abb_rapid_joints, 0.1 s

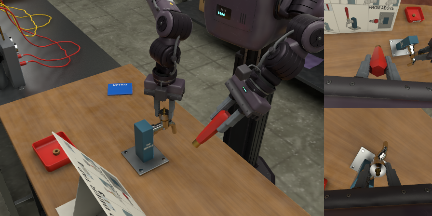R joints 108 1 -113 78 -71 22 140, 502 39 152, 0 0 -100, -46 89 0, 31. L joints 131 75 -123 114 -53 11 112, 536 259 266, 47 -39 -79, -42 -89 19, 30. Torso joints 743. Base. Camera 1105 616 812, -57 -55 -61, -70 71 0
T_ROB_R: MoveAbsJ [107.8,0.6,-112.7,77.7,-71.4,21.8,139.9], vmax, fine, tool0;
T_ROB_R: g_MoveTo 31.4;
T_ROB_L: MoveAbsJ [130.9,74.8,-123.3,114.2,-53.2,11.4,112.2], vmax, fine, tool0;
T_ROB_L: g_MoveTo 29.6;
Set_torso [742.6];
Set_base [0.0,0.0,0.0];

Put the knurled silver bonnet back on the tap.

T_ROB_R: MoveAbsJ [106.7,0.9,-111.4,77.3,-72.8,20.6,146.8], vmax, fine, tool0;
T_ROB_R: g_MoveTo 42.4;
T_ROB_L: g_MoveTo 0.0;
